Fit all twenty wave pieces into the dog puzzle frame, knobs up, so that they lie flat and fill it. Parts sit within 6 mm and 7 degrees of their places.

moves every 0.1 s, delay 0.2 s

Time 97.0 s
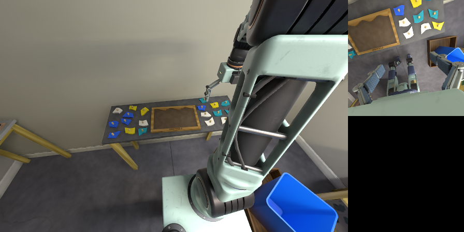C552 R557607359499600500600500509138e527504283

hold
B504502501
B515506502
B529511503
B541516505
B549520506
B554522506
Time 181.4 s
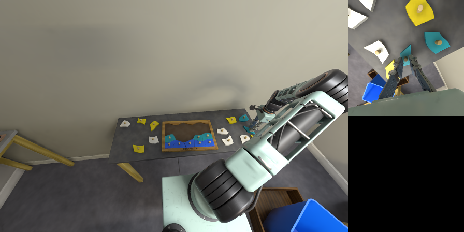C552 R635677360500600499521501598021e595552305

hold
hold
hold
R500500500500500500495
hold
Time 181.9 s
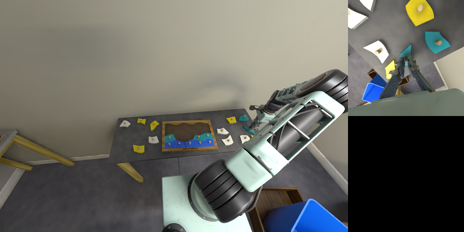C552 R635677360500600499521501598011e595552305

hold
R500492500
R499484499
R491475498
R481470498
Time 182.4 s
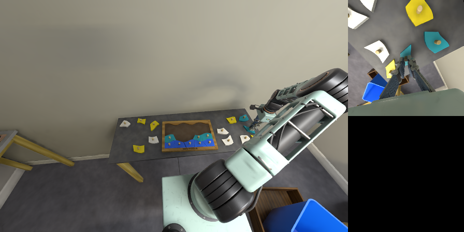C552 R635675360500600500521500598011e595551304

R468470496
R456476494
R451484493500499500500
R449488493500498501500
R447491492499497501500
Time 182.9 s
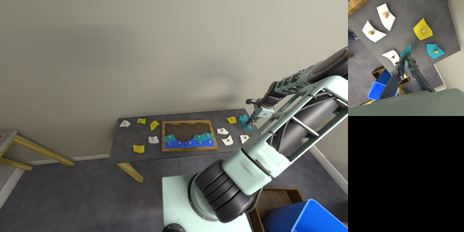C552 R619661358501600500521500598011e586536301

R447494492499497501500
R447496493
R447497492500498501500
R447497492500497501500
R447498492499497501500
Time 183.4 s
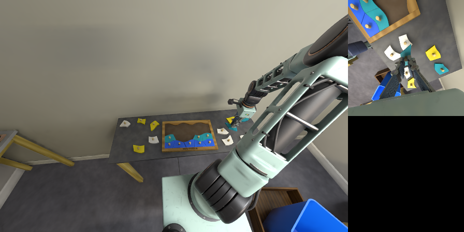C552 R593657355501600500517500599011e572523299

R447500492499497501500
R447501493
R447500492500498500500
R448501492500497500500
R447502492500497501500
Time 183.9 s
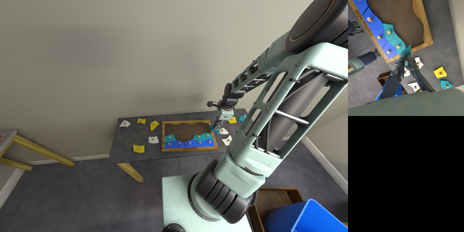C552 R561657350500600500512500599011e558516299

R447502492499497501500
R448503493
R446505493500498501500
R448507492500498501500
R449509492500498501500
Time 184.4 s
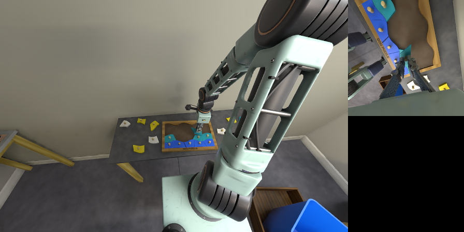C552 R535658347501600500508500600011e543513302

R454514493
R461518494
R476518497
R490517499500499500500
R498512500
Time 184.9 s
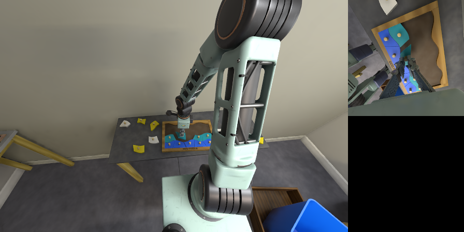C552 R510664343500600500505500600011e529516309

R500506500
R500502500
hold
hold
hold
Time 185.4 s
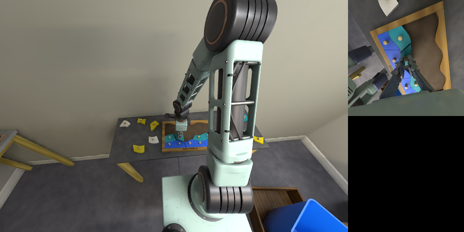C552 R507670343500600500504500600011e525519314

hold
R500501501
R500503502
R500505502
R499505501
R499506500
R499506499
R499505499
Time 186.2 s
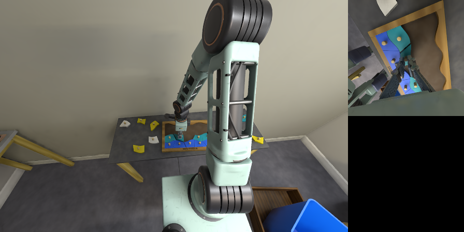C552 R507672344500600500504500600011e525520315

R500504498
hold
hold
hold
R500500500500500500510
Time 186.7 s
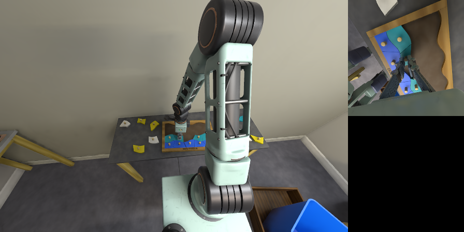C552 R507674343500600500504500600011e523522317

hold
hold
hold
R500496500500500500507
R500489500
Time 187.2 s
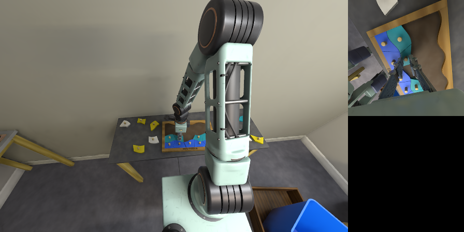C552 R507674343500600500504500600021e523522317

R504482502
R511478504
R524478509
R538482513
R547487517
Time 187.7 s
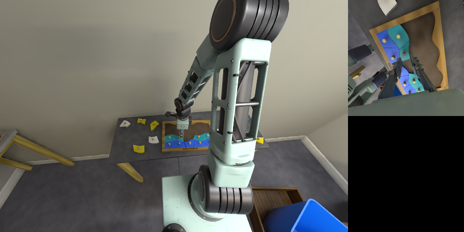C552 R510666344500600500504500600028e527517312

R551491518
R552494518
R551496518
R551497519
R551498519
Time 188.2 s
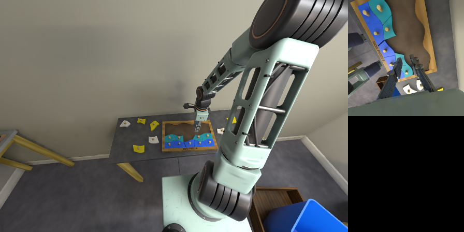C552 R533660352500600500504500600028e544516307

R553499519
R552499518
R551499518
R552500518
R551501518
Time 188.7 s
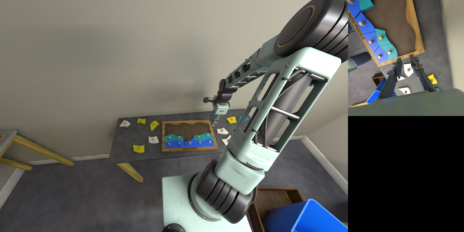C552 R564659363500600499504501600028e560521306

R552501519
R551501518
R552502518
R551503518
R551504518
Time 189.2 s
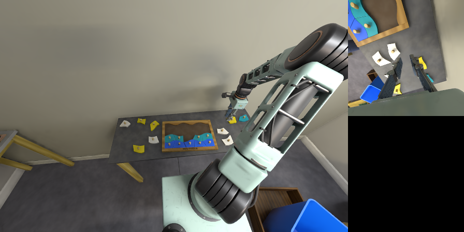C552 R592659373499600499504501600028e573531308

R552505518
R551506518
R549509517
R546513516
R537515513
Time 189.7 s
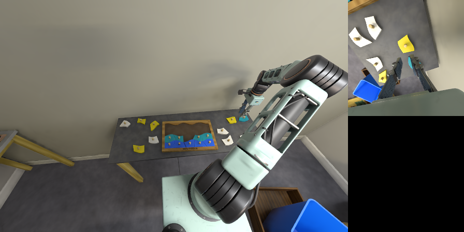C552 R617661381499600499504501600028e585547313

R523514509
R511511505
R504507503
R501504502
hold
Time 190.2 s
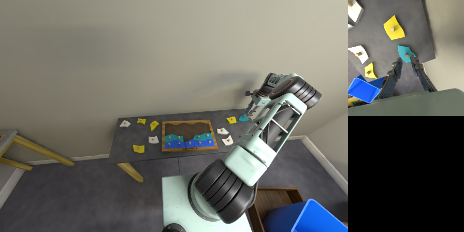C552 R634669387499600499504501600028e591566318

hold
hold
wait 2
R500505500
R500509501
R499513502
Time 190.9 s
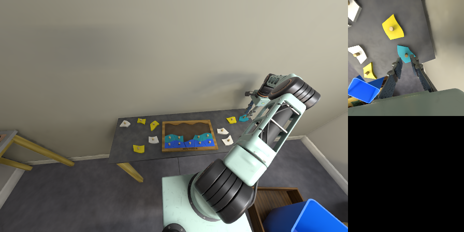C552 R634669387500600500503500600028e591566318

R499514502500501500493
R500513501
R500509500
R500504500
hold
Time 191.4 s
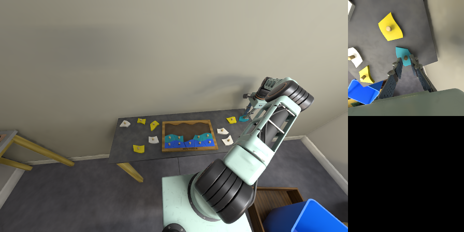C552 R634676388500600500504500600021e591571320

R500500500500500500486
hold
hold
hold
hold
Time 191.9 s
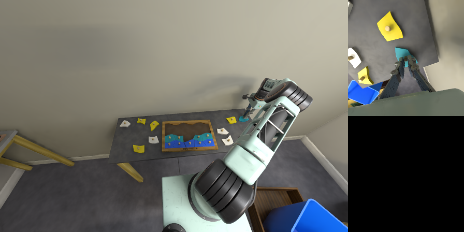C552 R634677388500600500504500600012e591571320

R500500500500500500495
hold
hold
R500492500
R499483499
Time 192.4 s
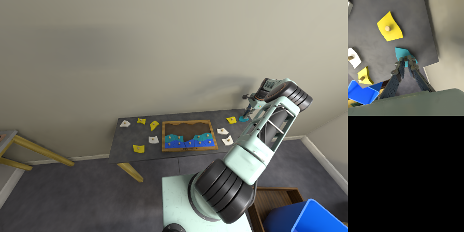C552 R634677388500600500504500600011e591571320

R492473496
R482469493500502500500
R468471489500508500500
R457478484500517500500
R452484482499528501500
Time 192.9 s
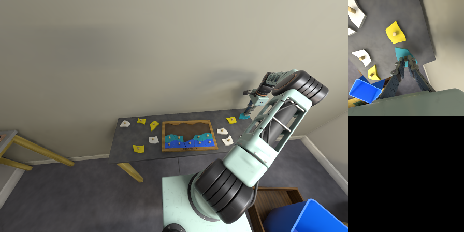C552 R630667386500600500506500600011e589560317

R449488481499537501500
R449492480499545501500
R448494480499550501500
R450496480499551501500
R450498480499551501500
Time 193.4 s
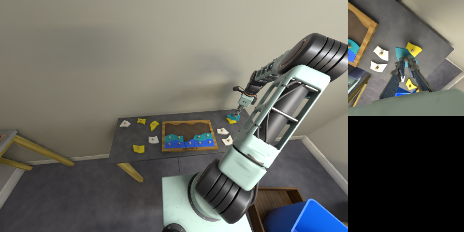C552 R602658376501600501567499575011e575536313

R449499480499551500500
R449499480499551500500
R448500480499552500500
R449500480500552501500
R449501481500552500500
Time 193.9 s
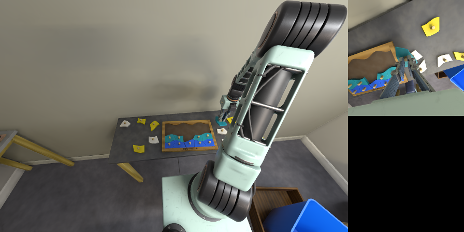C552 R574657365501600500599499488011e553522312

R450502481499552500500
R450503481499552500500
R450504480500550500500
R449506480500545500500
R450509480500538501500
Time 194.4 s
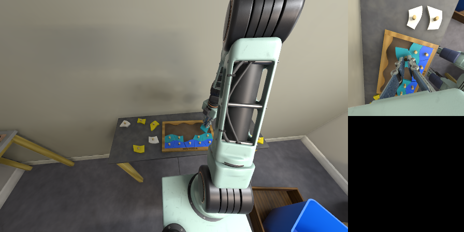C552 R549658356501600500554499416011e531516309

R455513482500527501500
R463516485500517500500
R477518491499509500500
R489517497
R497512499500500501500
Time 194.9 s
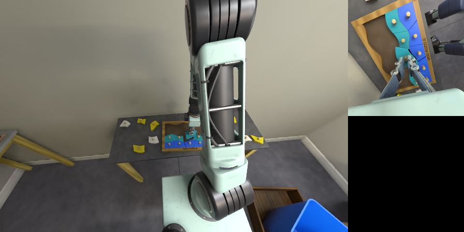C552 R523665346501600500494500400011e513516307

R500505500
R500502500
hold
R500500500
hold
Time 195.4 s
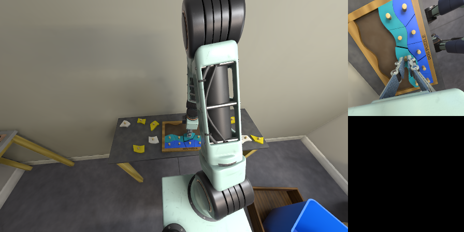C552 R521669345500600500493500400011e512519312

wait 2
R500502500
R500504501500501500500
R499505501
R499505500
R500505499
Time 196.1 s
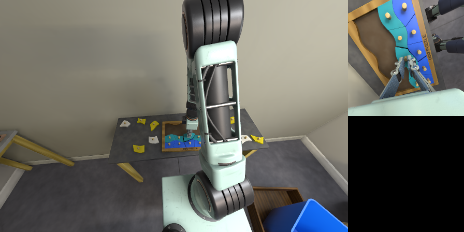C552 R521671345500600500492500400011e513520312

R500506498
R500505499
R500504499500499500500
hold
hold
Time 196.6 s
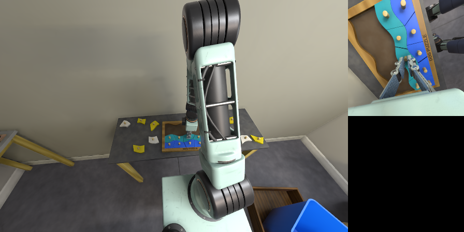C552 R521673345500600500492500400011e513521315

hold
R500501500500500500510
hold
hold
hold
R500495500500500500507
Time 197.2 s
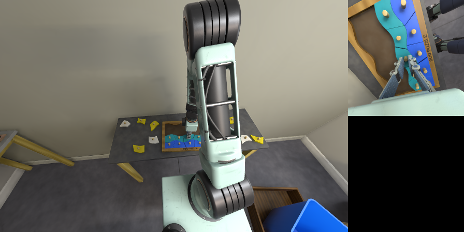C552 R521674345500600500493500400020e513522315

R500488500
R496483501
R489479503
R477479506
R463484509
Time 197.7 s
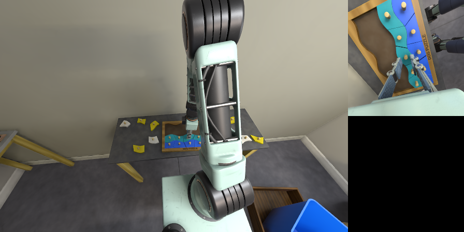C552 R520670345500600500493500400028e512519311

R453489513500499500500
R449492513
R449495513500498500500
R449497513500498500500
R449498514
